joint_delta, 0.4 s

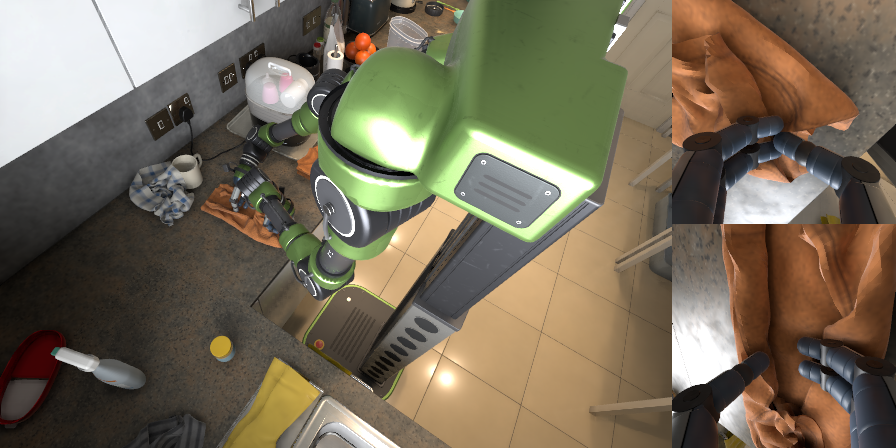R joints -11 46 2 75 -76 50, 576 48 935, -8 49 -87, 15 -86 -49, 25, tips 0 -22 145, 12 20 146, -12 20 146. L joints -22 4 84 29 -111 55, 410 42 934, 6 2 -100, -88 -47 -6, 0, tips 0 0 136, 12 -9 142, -12 -7 141. Torso joints 839. Base. Camera 3 482 1903, 23 -49 -84, -84 -54 9

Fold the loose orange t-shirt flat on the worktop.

R500504491501501496499t500506498i500500500m500500500 L500497508502499506503t500509507i500498503m500495504 B500500500
